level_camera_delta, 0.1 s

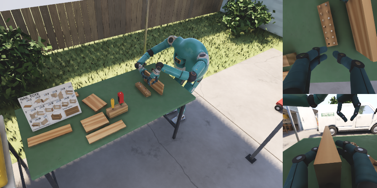R 148 1258 1622, 54 2 -84, -84 0 -54, 28, tips 0 -23 146, 12 22 147, -12 22 147. L 154 1184 1426, -24 96 12, 94 19 29, 13, tips 0 16 145, 12 -15 146, -12 -14 146. Base. Camera 1359, 3 68 73, 100 -5 0

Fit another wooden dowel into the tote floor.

R500500500500500500499t500500500i500500499m500500500 L483533507483502495501t500500500i500500500m500500500 B500500500
